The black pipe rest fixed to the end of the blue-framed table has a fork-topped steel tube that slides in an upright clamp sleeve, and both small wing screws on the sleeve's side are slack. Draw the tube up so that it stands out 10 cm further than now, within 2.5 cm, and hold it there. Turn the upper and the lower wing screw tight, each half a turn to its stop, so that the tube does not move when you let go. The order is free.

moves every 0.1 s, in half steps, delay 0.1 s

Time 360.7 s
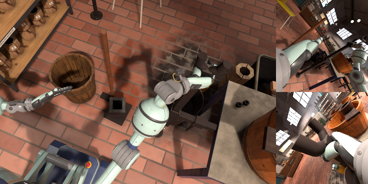C567 R574652347540513591591508459000t516542620i520552621m504549621r488561620e499706267 L420728327588500453453499412028t555396575i526360601m505346602r482355597e287724315

R501438487
R501434487
R500428485t504525489i500491497m500498500
R510516504499500503500
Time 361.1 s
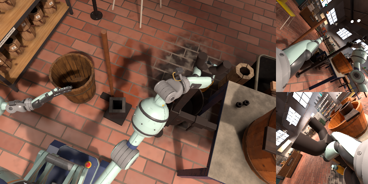C567 R574653347541515590590507458000t515543620i521551621m504549621r488561620e499705267 L420728327588500453453499412028t555396575i526360601m505346602r482355597e287724315

R510516504t505525488i499490496m500497499
R510508504498496505500
Rt504524488
hold
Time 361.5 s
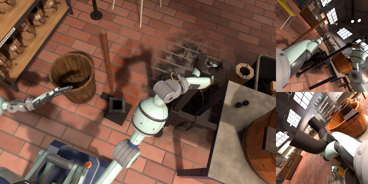C567 R574655348542513590590505457000t515544620i520552622m504549621r488561620e500709268 L421729328588500453453498412028t555396575i526360601m505346602r482355597e287724315

Rt503521490i500490496r500499500
R509502501t501509497i500496499m500499500
R507502497t501500500i500501500m500501500r500501500
R507502495t500499500
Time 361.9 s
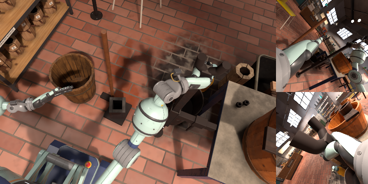C567 R574655348542513590590505457000t515543621i520553623m504549622r488561620e500709268 L421729328588500453453498412028t555396575i526360601m505346602r482355597e287724315

R506500493m500501500r500501500
R505500491t500501499i500501500m500502500r500501500
R504500490t500500499i500503500m500503500r500502500
Rt501494501i500509501m500509501r500507500 L501498497
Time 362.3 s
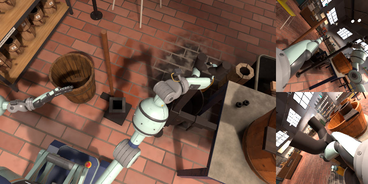C567 R574655348542514590590506457000t515540621i520554622m504550621r488563620e500709268 L421729328588500453453498412028t555396575i526360601m505346602r482355597e287724315

R504498490t501485503i500517502m500515503r500509501
R503498488t501478503i501523502m500516503r500512501
Rt501474502i501519501m500517502r500515501
Rt501475500i501513501m500516501r500514501
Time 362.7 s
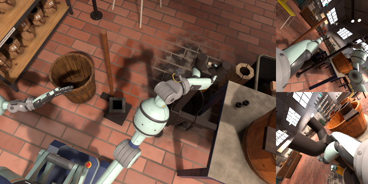C567 R575655347541515590590507457033t515523623i521574625m504566624r488574621e500708267 L421729328588500453453498412028t555396575i526360601m505346602r482355597e287724315

R499500492t501477499i500508501m500514501r500512500
R498500490500498500500t501484499i500504501m500509501r500506500
R496500491501496497500t500495500i500501500r500502500
R494500492502494495500t501506501i500499500m500502500r500499500
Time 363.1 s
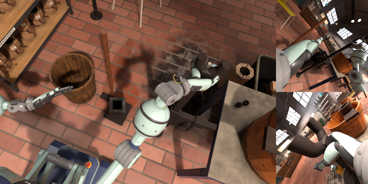C567 R575655346540515590591507458072t516496623i521585626m504582626r488588621e500709267 L421729328588500453453498412028t555396575i526360601m505346602r482355597e287724315

R494500492501492493500t499511501r500498500
R495500493501492493500t499511501r500497500
R494498492504494494500r500497500
R493498490503496497500t499505500
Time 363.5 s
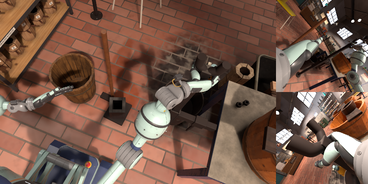C567 R574655345537512592593503463061t515507624i521583626m504583625r488586622e502713267 L421729328588500453453498412028t555396575i526360601m505346602r482355597e287724315

R494498485
R494498485
R495498487
R496498491
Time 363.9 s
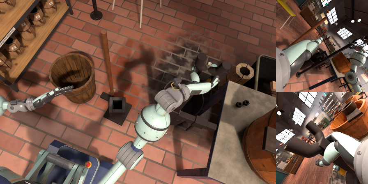C567 R573655343536511593593502464058t515511624i521583626m504583625r488584622e503716266 L421729328588500453453498412028t555396575i526360601m505346602r482355597e287724315

hold
hold
hold
R493498494501502497500t500503500i500498500m500497500r500497500
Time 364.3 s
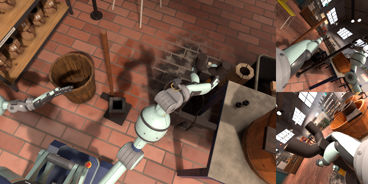C567 R573655343535511593593502464058t515511624i521583626m504583625r488584622e504717266 L421729328588500453453498412028t555396575i526360601m505346602r482355597e287724315

R490498491503502497500t500506500i500494500m500494500r500494500
R489498489503502497500t500510500i500491500m500490500r500491500
R492498491501502497500t500511500i500489500m500489500r500489500
R492498492501502497500t500510500i500489500m500489500r500489500
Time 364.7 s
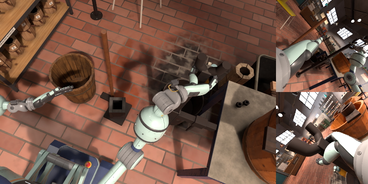C567 R571655342537509592593501463044t515518624i521577626m504576625r488577622e504719266 L421729328588500453453498412028t555396575i526360601m505346602r482355597e287724315

R496496495t500509500i500489500m500489500r500489500
Rt500509500i500494500m500494500r500501500
Rt500502500i500499500m500495500r500502499
R495494498t501504499i500495499m500498499r500497499
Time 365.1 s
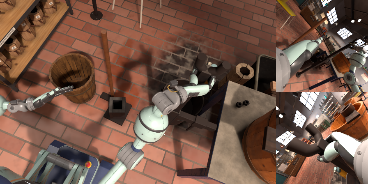C567 R571655341538509592593500462024t515527624i521567626m504565626r488572622e504720266 L422729328588500453453498412028t555396575i526360601m505346602r482355597e287724315

Rt502517494i499486495m500494497r500495499
R496492495t503530488i499478492m501491496r500494499
Rt504532486i499479492m501491496r500493498
R494490492i499480493m500492497r500493498
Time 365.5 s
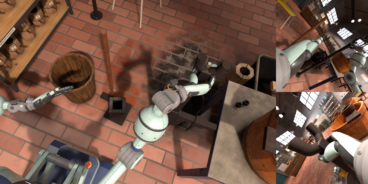C567 R571655342537509592593500462015t515532623i521563624m504560624r487570621e504719267 L422729328588500453453498412028t555396575i526360601m505346602r482355597e287724315

R496488491m500494498
R495486489i500480493
R495486489r501494499
R495484487t504527489
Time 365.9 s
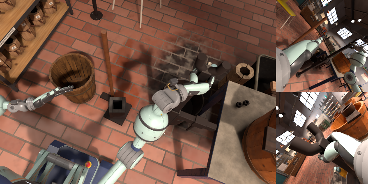C567 R571654343537509592593500462013t514533622i520563624m504559623r487568621e503718267 L422729328588500453453498412028t555396575i526360601m505346602r482355597e287724315

R495482487t504524490i500482494m500496499
Rt504522491i499483494m500497499
Rt504521492i499485495m500498499r500495499
Rt504519494i499486496
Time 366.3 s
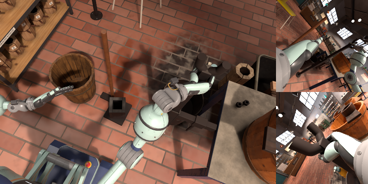C567 R571654343537509592593501462012t514533622i521562624m504558623r488567621e503718267 L422729328588500453453498412028t555396575i526360601m505346602r482355597e287724315

Rt504518494m500499500
R494482485t504517494i500487496
R492478486t504517494
R492470486t504516495m500499500
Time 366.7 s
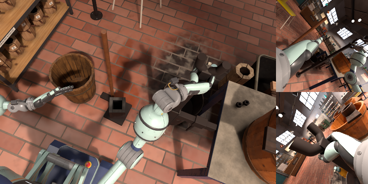C567 R571654343537509592593501462012t514533622i521562624m504559624r487566621e503718267 L422729328588500453453498412028t555396575i526360601m505346602r482355597e287724315

R491466484i499488497
R490464482t504517494i499486496m500497499
R490466482
Rt503517495i501488497
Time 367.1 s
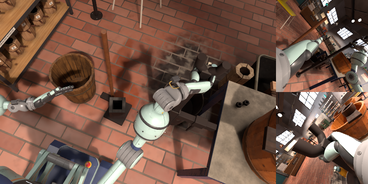C567 R572652343537510592593501462010t514534622i520561624m504557623r488564621e502715267 L422729328588500453453498412028t555396575i526360601m505346602r482355597e287724315

Rt503515495r500499500
Rt504514496i501489497m500499500
Rt503512497i500491498m500501500
R489464483t503511497
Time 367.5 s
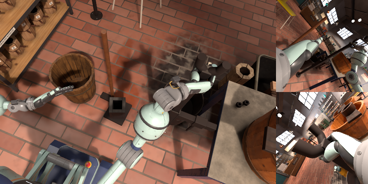C567 R572652343537509592593502462011t513533622i520561625m504557623r487564621e502715267 L422729328588500453453498412028t555396575i526360601m505346602r482355597e287724315

R489458485t503510498i500492498
R489456485t503509498
R487454486
R486454488t505513496
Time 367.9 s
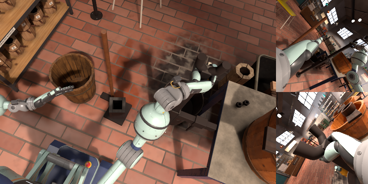C567 R572651343537508592593503462013t511530623i519560624m504558623r488563621e502714267 L422729328588500453453498412028t555396575i526360601m505346602r482355597e287724315

R485452489t506515496i502491498m500499500
Rt506518495i502490498r500499500
Rt507522493i502488496m500498499
Rm500498499r500498500
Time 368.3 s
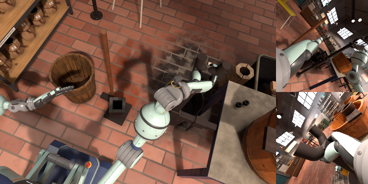C567 R573651343538507592592504462013t509530623i518561624m504557623r488563621e502713267 L422729328588500453453498412028t555396575i526360601m505346602r482355597e287724315

hold
Rt508523493i502488497r500498500
R484452487t508523492m500499500r500498500
hold
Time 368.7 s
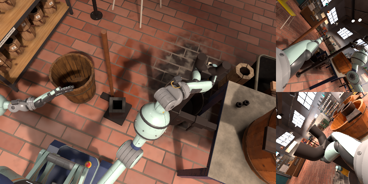C567 R573651343538506592592504462011t509531623i518559623m504555622r488561621e502713267 L422729328588500453453498412028t555396575i526360601m505346602r482355597e287724315

R484450487t508522493i502488497r500498500
R484448487t507520494i502489497m500501500
Rt507519494i502490497
R484448487t507518496i502491498
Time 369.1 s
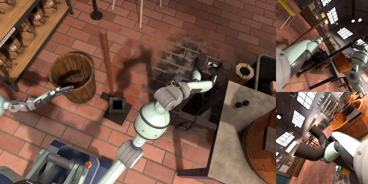C567 R573650343538506592592505462012t509530622i518560624m504555622r487559621e502713267 L422729328588500453453498412028t555396575i526360601m505346602r482355597e287724315

Rt507517496m500501501
hold
hold
R482448488t508517496i502491498
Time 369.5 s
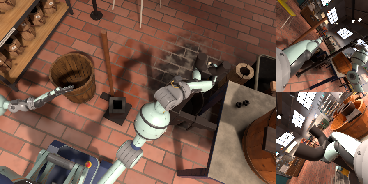C567 R573650343538506592592505462014t508530623i518560624m504556623r487559621e502713267 L422729328588500453453498412028t555396575i526360601m505346602r482355597e287724315

R482446488
Rr500499500
hold
hold
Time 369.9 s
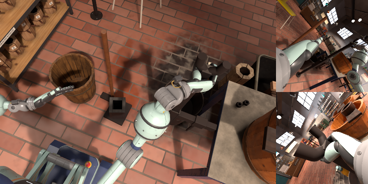C567 R573650343538506592592505462014t508530623i518560624m504556623r487559621e502712267 L422729328588500453453498412028t555396575i526360601m505346602r482355597e287724315

R482446488t508518495i502490497r500498500
R482444488
R482442488t508519495
R482442488t508521494i502489497m500499499r501497499
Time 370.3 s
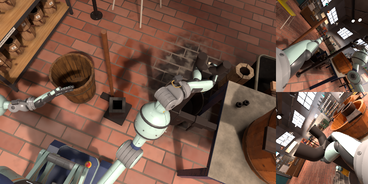C567 R573649343538506592592505462013t508530622i518559623m504556623r487558621e502712267 L422729328588500453453498412028t555396575i526360601m505346602r482355597e287724315

R482440488t509524493i502489497m500498499
R482442488
Rt509523493
hold
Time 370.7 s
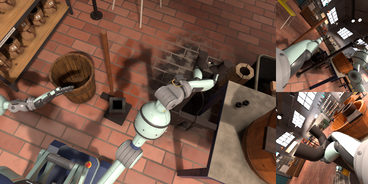C567 R573647343538506592592505462012t508530622i519559623m504555622r488558621e501710267 L422729328588500453453498412028t555396575i526360601m505346602r482355597e287724315

Rt509522493m500501500
Rt508521494i502490497r500498499
R482448488
R482446488
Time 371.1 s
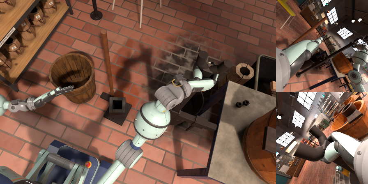C567 R573647343538506592592505462012t508530622i519559623m504555622r488558621e501710267 L422729328588500453453498412028t555396575i526360601m505346602r482355597e287724315

R482444488
R482444488
R482444488
R482442488
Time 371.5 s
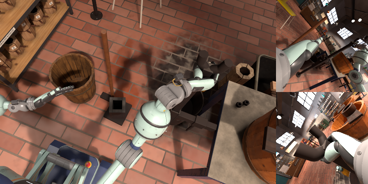C567 R573646343538506592592505462012t508530622i519558623m504555622r488558621e501709267 L422729328588500453453498412028t555396575i526360601m505346602r482355597e287724315

R482440488
hold
Rt509523493
hold
